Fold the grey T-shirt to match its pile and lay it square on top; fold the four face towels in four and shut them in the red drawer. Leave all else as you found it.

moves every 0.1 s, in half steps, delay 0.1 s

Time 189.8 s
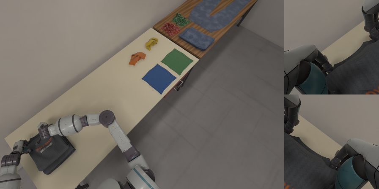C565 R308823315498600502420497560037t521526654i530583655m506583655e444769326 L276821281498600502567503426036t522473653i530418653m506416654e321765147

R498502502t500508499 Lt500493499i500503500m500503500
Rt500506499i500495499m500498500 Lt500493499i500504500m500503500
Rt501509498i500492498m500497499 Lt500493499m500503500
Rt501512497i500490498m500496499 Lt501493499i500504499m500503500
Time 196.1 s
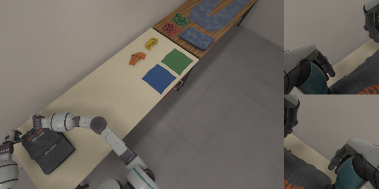C565 R287820336489599509421486559038t521529653i530588655m506587655e430771313 L254818301491599510566513426030t521467653i529416654m506417654e323767172

R497500504t500496500i500504500m500505500 L495500503t500505500i500495500m500496500
R495498503t500499500i500501500m500501500 L495500503t500501500i500499500m500499500
R495498505t500496500i500503500m500504500 L495500503t500504500i500496500m500496500
R495494503t500494500i500506500m500506500 L497494504t500506500i500494500m500494500
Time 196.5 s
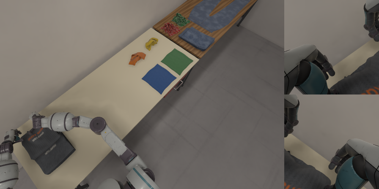C565 R286820337489599509421486559044t521526653i530590655m506591655e429771313 L253818302491599510566513426038t521471653i530413655m506413654e323767173

R500474502t500490500i500509500m500509500e498480500 L500472500t500509500i500491500m500491500
R505448497i500508500m500507500e502466502 L503446496t500511500i500489500m500490500
R510430489498500500500i500504500e507460505 L510430491
R517430483 L517432485i500496500m500496500
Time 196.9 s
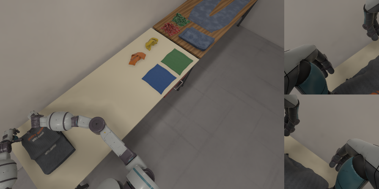C565 R285815337489599509421486559060t521518653i530599655m506599655e429767312 L253813302491599510566513426055t521480653i530404655m506404654e324765173

R529446474498502498500 L529448474498500498500e495470469
R534458467499504496500 L534460467496498497500
R541468458497502495500 L545468463
R544470455497502495500e533476524 L548472457498500498500
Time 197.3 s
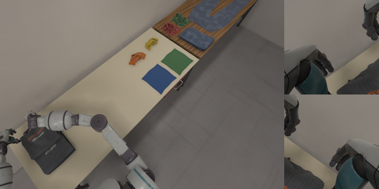C565 R291803332490599508422487561063t521516653i530600655m506600655e433761316 L258801297491599509567512427064t521484653i530400655m506400654e323759167

R549478451e536480526 L550480456497500495500
R547482451498502498500e533480524 L550482456
R549492451497502495500e529488521 L552492456497498495500
R548492453t500502500i500498500m500498500e529488521 L550492456497498495500t500497500i500502500m500502500
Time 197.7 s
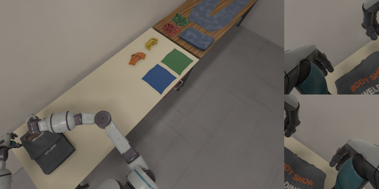C565 R300798323491599507422488562063t521516653i530600655m506600655e440757322 L268796288492599508567511427064t521484653i530400655m506400654e322756155

R549496451495500493500t501504500m500499500e524490516 L550496454495500495500t501496500i500501500m500501500
R551504452495500493500t501508500i500496500m500498500e522496516 L552502454495500495500t501493500i500504500m500502500
R547500451495500493500t500503500i500498500m500497500e524492514 L552498456495500495500t500497500i500503500m500503500
R551510450495500493500t500503500i500495500m500495500e518498513 L552510454493500493500t500496500i500505500m500505500
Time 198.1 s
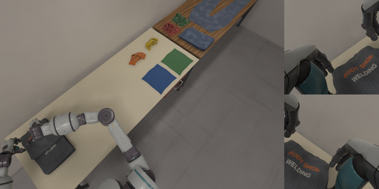C565 R310796313493600505422492563058t522520653i530598655m506599655e446755326 L279795279494600506568508427058t521480653i530402655m506401654e323754144

R547508451495500493500t500503500i500495500m500494500 L552506458495500493500t500497500i500505500m500505500
R546512453495500493500t500504500i500495500m500494500 L552510458495500493500t500497500i500505500m500505500
R547518451495500493500t500504500i500495500m500494500 L552514458495502495500t500497500i500505500m500505500
R544518457495500493500t500499500i500499500m500499500e513502508 L547516459495502495500t500497500i500504500m500505500
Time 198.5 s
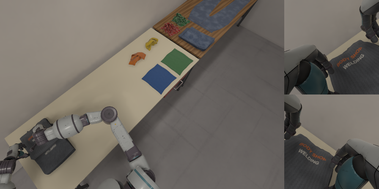C565 R320798303497600502422496563047t522524653i530592655m506592655e450755329 L290797270498600503569503427048t522476653i530408655m506407654e323755135

R529514472t500504499i500497499m500498499 L529510474t500499500i500501500m500501500
Rt500501500i500499500m500499500 L512504492t500495499i500503499m500501499
Rm500499500 L500502500t500498500i500501500m500501500
Rt500504500i500497500m500498500 Lt500498500i500502500
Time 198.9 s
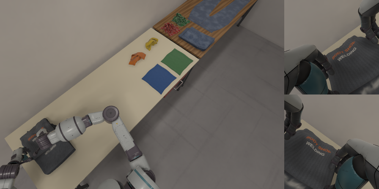C565 R327801296499600501422499563041t522527653i530589654m506589654e453756330 L297799264499600501568501427042t522473653i529412654m506411654e324756130

Rt500501500i500499500m500499500 Lt500501501i500499501m500500501
R500498498
Ri500501500m500501500
R500498498 L500498500
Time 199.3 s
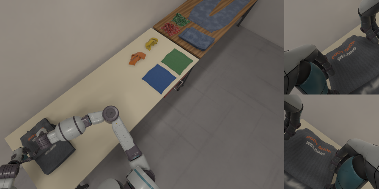C565 R327801297500600500422500563038t522528653i530587654m506588654e452756330 L296799264500600500568500427041t522473654i529412655m506411655e324756130

hold
hold
hold
R502516498491502490500 L500516498489496490500
R504534499483504481500 L501534496481494481500
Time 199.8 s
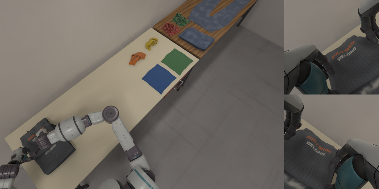C565 R327801296500600500422500563040t522528653i530588654m506589654e452756330 L296799264500600500568500427041t522473654i529411655m506411655e324756130

R504546499478506476500 L499544496475494478500e492494545
R504544501478506474500 L497544495475494478500e495494544
R508540499478506474500 L499540496477494478500e494496546
R508536499480506476500e478516486 L501538494479494478500
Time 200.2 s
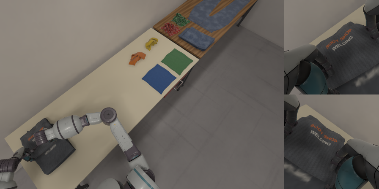C565 R329809296517597485427523564040t522528653i530588654m506589654e448760328 L297808263517597484569477432041t522473654i529412655m506411655e323755138

R504526501486504486500 L503524496486496486500
R500508500 L500506500
L502502498498500500500
hold
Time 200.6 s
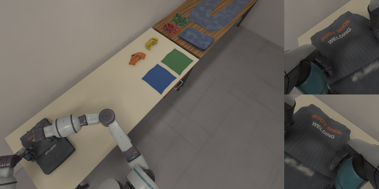C565 R330814295525594476431535564040t522528653i530588654m506589654e445763326 L297812262525594477568466436041t522473654i529412655m506411655e323755144

hold
hold
R500502502 L500502502
R499502504 L500502502
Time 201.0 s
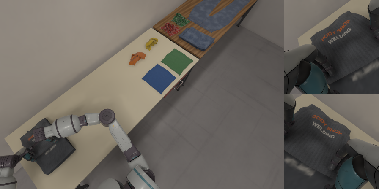C565 R330814295525594477431534564040t522528653i530588654m506589654e445763326 L298812262525594477569466436041t522473654i529412655m506411655e323755144

R499502504
hold
hold
R500516500 L498514500
R500530500 L500526500
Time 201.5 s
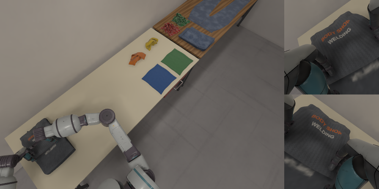C565 R330814296525594477431534564040t522528653i530588654m506589654e445763326 L298812262525594477569466436041t522473654i529412655m506411655e323755144

R500534500 L500530500
R498524502 L500522500
R500518500 L500518500
R500516500 L500516500
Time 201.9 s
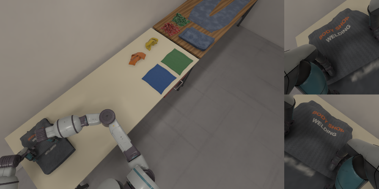C565 R330819296525594477431534564040t522528653i530588654m506588654e445766326 L297817262525594476569465436041t522473654i529412655m506411655e322757144

L500512500
R500506500
Li501500499
Ri500502501
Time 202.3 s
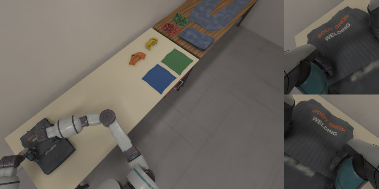C565 R330821296525594477431534564039t522528653i530587654m506588654e445767326 L298819262525594477569466436040t522473654i529412655m506412655e322758144

Li500499500
Lm500500499
Rm500501501
R500508500i501502500 L500506500i500499500
R500510500i501503500 L500508500
hold
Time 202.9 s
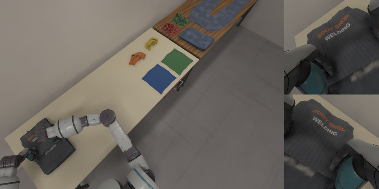C565 R330821296524594477431534564039t522528653i530587654m506588654e445767326 L298819262525594477569466436040t522473654i530412654m506412654e322758144

R498508500 Lm500499501
Rm500502501 Li500498501
Ri500504501
R500508500
hold
Rm500503501
R503508494i500504501 L503508496
R508508491i500505501 L508506491m501499501
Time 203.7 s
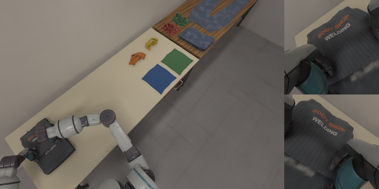C565 R330821296524594477431533564039t522528653i530587654m506588655e445767326 L298819262525594477569466436040t522473654i530412655m506412654e322758144

R512508490 L512506488i501498500
R512510488e507496505 L512508488
R512510488i500501500e504496503 L512508488
R514510486m500499500 L510506488
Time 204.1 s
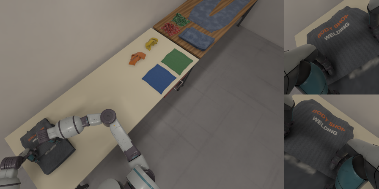C565 R331821294524594477431533564043t522528653i530592655m506590655e447767327 L300819260524594477569467436042t522473654i530410655m507411655e322759141

R514512486i500498500 L510506488m499501500
R514512486i500497500 L510508488i499501500
R514510486499500496500m500499499 L512506488
R514510486i500497499m500498499 L510504488
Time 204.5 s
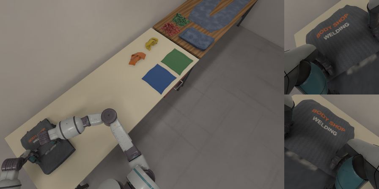C565 R334821292523595477431533564042t522528653i530591655m506590655e448767328 L302820258525594477569466436042t522473654i530410655m506412655e322759139

R512510488 L510502488i500501500
R514508488i500497500 L510502489
R514506488 L510502489i500501500m500500499
R514504490 L512500490
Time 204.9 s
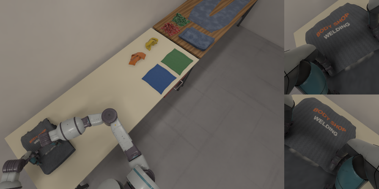C565 R336822289524594477431533564040t522528653i530588654m506588654e449767329 L304820255525594477569466436041t522473654i530412655m506412655e323759136

R512502490m500500501 L512500490
R510500489 L510500491
L505500495
R502502498
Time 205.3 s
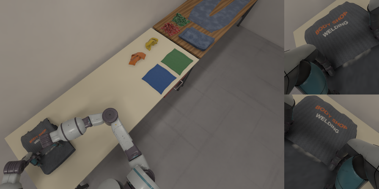C565 R338822287525594477431534564040t522528653i530587655m506588655e450767329 L306820254525594477569466436041t522473654i530412655m506412654e323759134

Ri500501500
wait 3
R500500498
hold
Rm500500499
hold
hold
R500498500502500502500 L500498500
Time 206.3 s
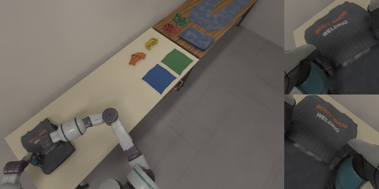C565 R339822287525594477431534564040t522528653i530588655m506588654e450767329 L307820253525594477569466436041t522473654i530412655m506412654e323759134

R500484500505500507500m500501500 L500484500505500507500
R500470500512500512500 L500470500512500514500i500499500
R500468502517500519500e515474509 L498468502519500519500
R495478503523500522500t500499500i500501500m500501501e517476509 L495480503523500522500t500501499m500499500e507498461
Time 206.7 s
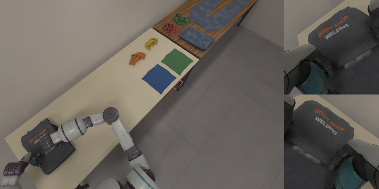C565 R338818287519597482429526566040t522528653i530588655m506589654e451766330 L306816254519596482571473434041t522473654i530412655m506412654e323759132

R488494512522502524500e511488506 L488494510522500524500i500499500
R479502519522500524500t500498500i500502500m500501500 L481502519522500524500m500499501
R478508525523500522500 L476508524523500522500t500501500i500499500m500498500
R478510521521500522500m500501500 L476510522523500522500t500502500i500498500m500498500
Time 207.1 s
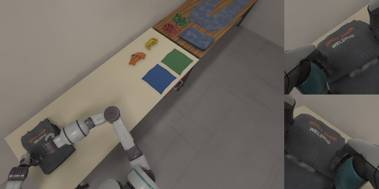C565 R335817291503600498427503568043t522526653i530590655m506590654e454763331 L302815257503600497573496432043t522474653i530410655m506410654e325759125

R483512515521500522500t500499500i500501500 L483512515521500522500
R490518509519500521500t500499500m500501500 L490516509519500521500
R497526504512500514500e504512503 L497528504512500512500
R500534502e504512503 L498534502505500505500
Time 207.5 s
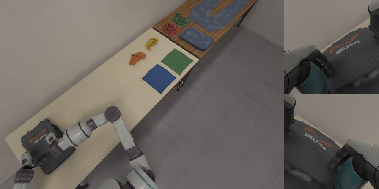C565 R331819294488599511428484567045t521525653i530591655m506591654e455765332 L299817261488599511572516433046t521475653i530409655m506409654e325764121

R500526502 L500526500
hold
L500502500
hold
